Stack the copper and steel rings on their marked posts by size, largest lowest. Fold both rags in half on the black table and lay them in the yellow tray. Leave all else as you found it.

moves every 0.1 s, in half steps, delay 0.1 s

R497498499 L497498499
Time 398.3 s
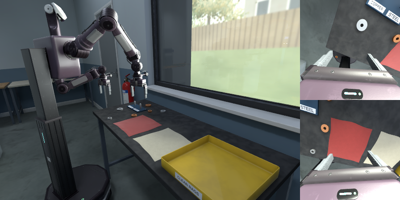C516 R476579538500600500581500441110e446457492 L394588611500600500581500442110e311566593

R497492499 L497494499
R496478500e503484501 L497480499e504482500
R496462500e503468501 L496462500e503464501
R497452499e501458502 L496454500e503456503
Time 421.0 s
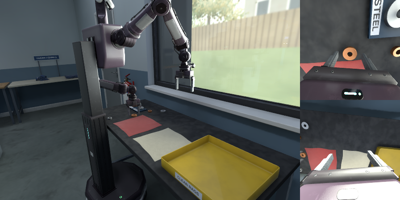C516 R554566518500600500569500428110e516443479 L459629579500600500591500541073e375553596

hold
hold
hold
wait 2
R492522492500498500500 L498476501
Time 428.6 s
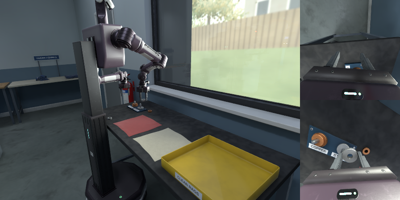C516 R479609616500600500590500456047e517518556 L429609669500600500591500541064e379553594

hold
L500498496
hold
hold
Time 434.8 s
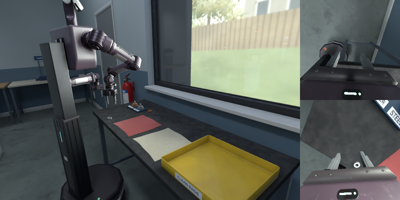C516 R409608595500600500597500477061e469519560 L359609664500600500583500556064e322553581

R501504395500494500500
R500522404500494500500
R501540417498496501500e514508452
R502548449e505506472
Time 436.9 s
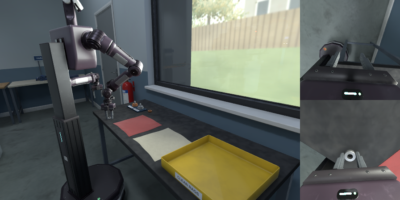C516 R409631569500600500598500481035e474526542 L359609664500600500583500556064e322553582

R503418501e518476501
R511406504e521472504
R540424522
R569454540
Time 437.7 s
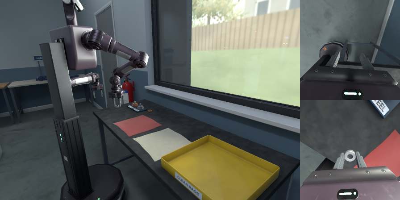C516 R428609581500600500598500481035e484513539 L359609664500600500583500556064e322554582

R590498557e511474500
R590498557e507480506
R589498555e505484511
R586498552e501488517
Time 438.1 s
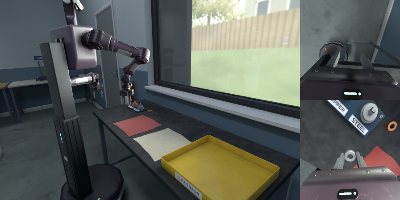C516 R449609593500600500598500481035e486506538 L359609664500600500583500556064e322553581

R571498543e500488520
R548498531
R524498516
hold
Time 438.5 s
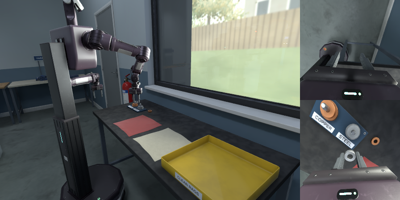C516 R465609603500600500598500481035e487504542 L359609664500600500583500556064e322553581

hold
hold
hold
hold
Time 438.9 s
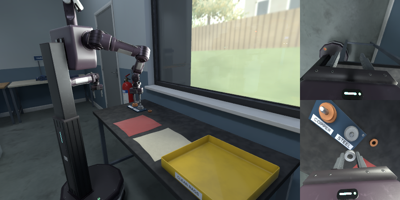C516 R466609604500600500598500481035e487504542 L359609664500600500583500556064e322553581

R505502517
R513506536
R518506551
R519508555
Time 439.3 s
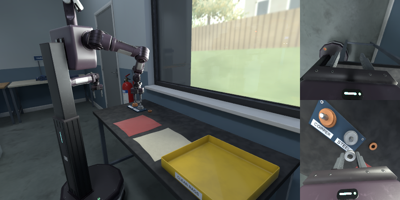C516 R468610609500600500598500481035e485505545 L359609664500600500583500556064e322553581

R514510542
R508514525
R504518509
R500522500
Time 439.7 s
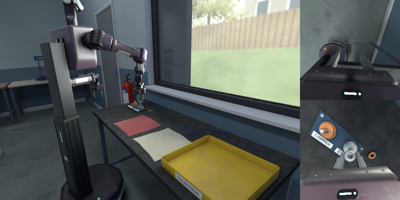C516 R471613618500600500598500481035e481506553 L359609664500600500583500556064e322553581

R497524499
R499524498500500500517
R499528498
R497528499
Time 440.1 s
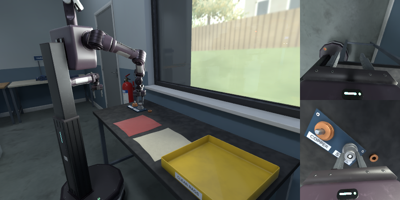C516 R471619618500600500598500480035e479509555 L359609664500600500583500556064e322553581

R497516499
hold
hold
hold
hold
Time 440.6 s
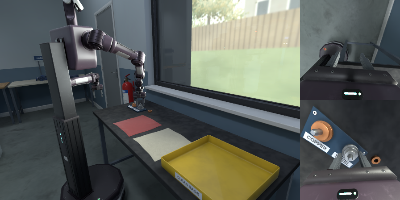C516 R471622618500600500598500481052e477511556 L359609664500600500583500556064e322553581

hold
R499474498
R502448495500500500503
R521436482e530462474
R542438467500500500508e535458461
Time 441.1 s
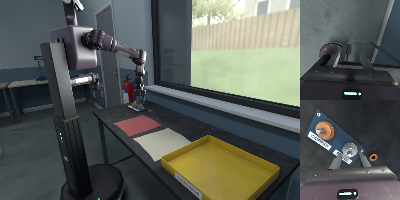C516 R473613616500600500598500481052e482506552 L359609664500600500583500556064e322553581

R563462449e532468449
R572492440e524482450
R570522441
R562542452
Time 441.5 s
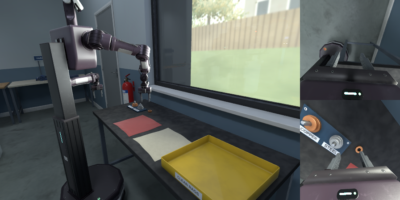C516 R486610606500600500598500481060e487502543 L359609664500600500583500556064e322553581

R537550469
R512544488
R499524498
R497506499
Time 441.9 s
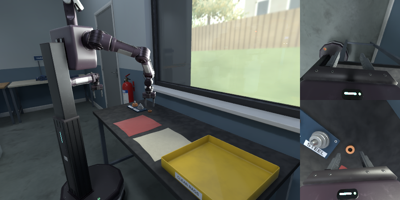C516 R493620600499600500598501481060e486505541 L359609664500600500583500556064e322553581

hold
hold
hold
hold
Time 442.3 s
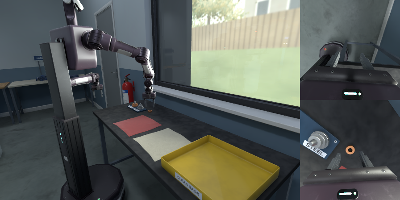C516 R493620600500600500598500481060e486506541 L359609664500600500583500556064e322553581

R496498502
R496496502
hold
hold
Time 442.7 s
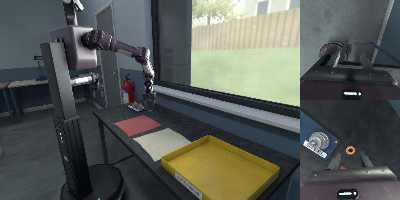C516 R493620601500600500598500481060e486506541 L359609664500600500583500556064e322553581

hold
R499522498
R500544500502500499462
R500550500
R500544500
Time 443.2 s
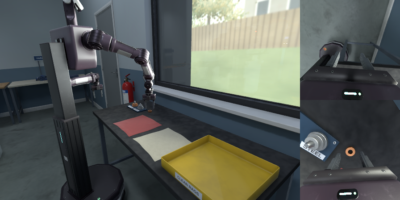C516 R493625601500600500598500481060e484509543 L359609664500600500583500556064e322553581

R497526499
hold
hold
hold
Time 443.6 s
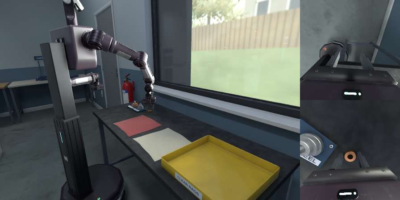C516 R493631601500600500598500481037e482513545 L359609664500600500583500556064e322553581

hold
hold
R499472498
R499442498e521466489
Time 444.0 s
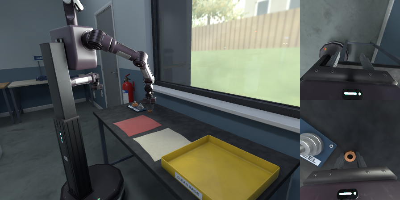C516 R493629601500600500598500481035e483511544 L359609664500600500583500556064e322553581

R498416501
R492406506
R472422532
R450448561
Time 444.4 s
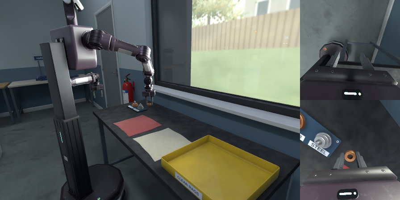C516 R491611604500600501598500480035e487502540 L359609663500600500583500556064e322553581

R436476578
R434492583e464508583
R431498582
R433498581
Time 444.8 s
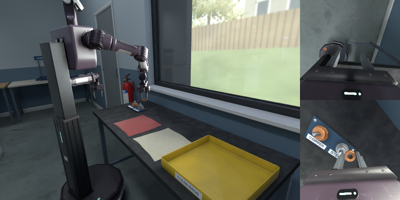C516 R477608622500600500598500481035e481504557 L359609664500600500583500556064e322553581

R435500581
R437498577
R446498562
R462498543
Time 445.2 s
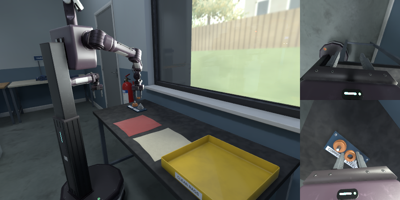C516 R465609638500600500598500481035e470506569 L359609664500600500583500556064e322553581

R481498521
hold
R500498496
hold
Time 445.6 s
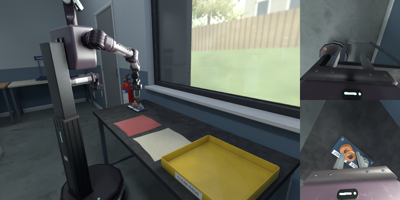C516 R461609642500600500598500481035e464507575 L359609664500600500583500556064e322553581

hold
hold
hold
R500498496
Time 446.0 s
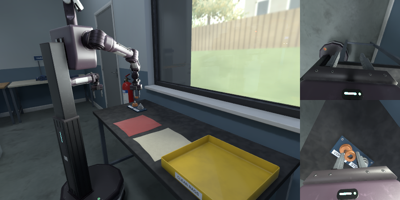C516 R462609642500600500598500481035e464507575 L359609664500600500583500556064e322553581

hold
hold
hold
R481506491
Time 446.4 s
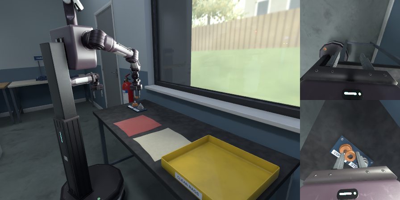C516 R462609642500600500598500481035e464507575 L359609664500600500583500556064e322553581

R466516486
R472522490
R487524495
R496528495
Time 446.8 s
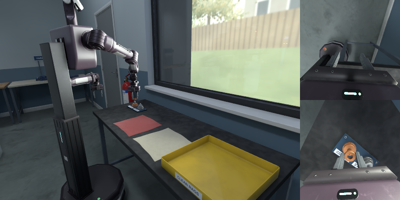C516 R457613641500600500598500481035e463509575 L359609664500600500583500556064e322553581

R498528496500500500517
R498532496
R500534496
R500520496
